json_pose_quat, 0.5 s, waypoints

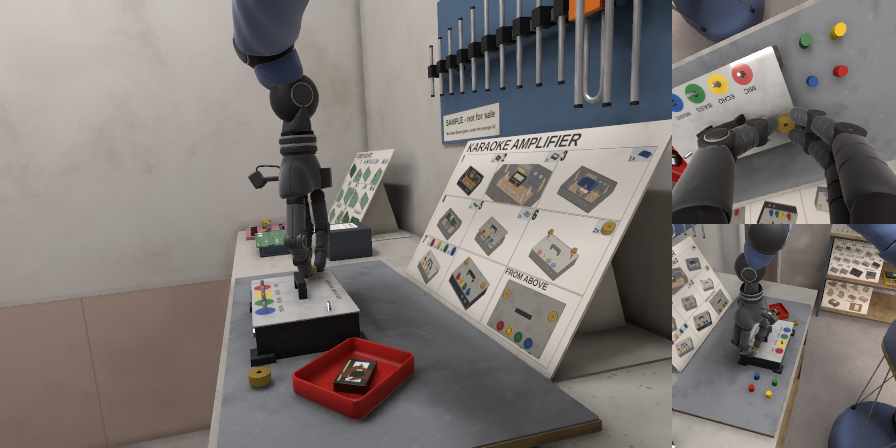R 677 9 85, 0 0 -100, 64 77 0, 12, tips 0 -18 176, 15 15 177, -15 17 177. Base. Camera 419 -614 252, 45 88 -16, 88 -46 -7
{"arm": {"position": [0.677, 0.009, 0.085], "rotation": [0.001, -0.341, -0.940, -0.001], "gripper": 0.012, "thumb": [0.000, -0.018, 0.176], "index": [0.015, 0.015, 0.177], "middle": [-0.015, 0.017, 0.177]}, "base": [0.000, 0.000, 0.000]}

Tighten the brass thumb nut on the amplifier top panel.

{"arm": {"position": [0.677, 0.010, 0.086], "rotation": [0.001, -0.473, -0.881, -0.002], "gripper": 0.021, "thumb": [0.000, -0.023, 0.176], "index": [0.015, 0.019, 0.177], "middle": [-0.015, 0.022, 0.178]}}
